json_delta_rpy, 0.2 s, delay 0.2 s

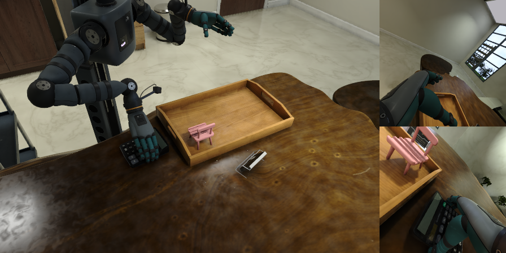R 336 -337 11, -4 -8 -100, 76 -65 2, 96, tips 15 -15 120, 21 114 118, 4 114 119, -12 114 118, -28 110 98. L 478 102 277, 67 -67 -33, -71 -71 0, 96, tips 15 12 123, 21 -106 124, 4 -106 125, -13 -107 122, -28 -104 102. Camera 676 -915 736, -21 69 -69, 95 31 1

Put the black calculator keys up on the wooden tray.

{"right": {"position": {"x": 3.0, "y": 4.6, "z": 33.6}, "rotation": {"roll": 0.2, "pitch": 0.1, "yaw": 2.3}, "thumb": {"thumb_x": -1.6, "thumb_y": 0.5, "thumb_z": 0.7}}, "left": {"position": {"x": -0.3, "y": 0.4, "z": 0.4}}}
